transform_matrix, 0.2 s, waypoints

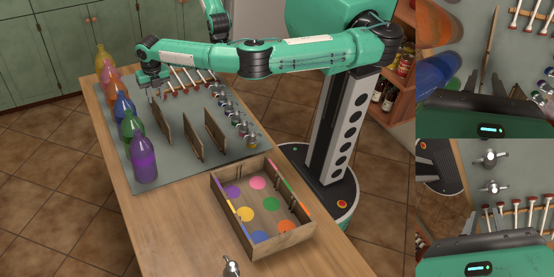R 392 -224 96, 0 -1 -100, 100 -3 0, 37. L 697 -120 134, 0 0 -100, -100 2 0, 34. Base. Camera 979 984 1055, -28 -64 -71, -91 42 -2
right matrix: 0.026 1.000 0.004 0.392 1.000 -0.026 -0.006 -0.224 -0.005 0.004 -1.000 0.096; gripper: 0.037
left matrix: -0.025 -1.000 -0.002 0.697 -1.000 0.025 0.000 -0.120 0.000 0.002 -1.000 0.134; gripper: 0.034
base: 0.000 0.000 0.000

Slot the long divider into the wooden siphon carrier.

right matrix: 0.026 1.000 0.004 0.392 1.000 -0.026 -0.006 -0.223 -0.006 0.004 -1.000 0.096
left matrix: -0.025 -1.000 -0.002 0.696 -1.000 0.025 0.001 -0.119 0.000 0.002 -1.000 0.112
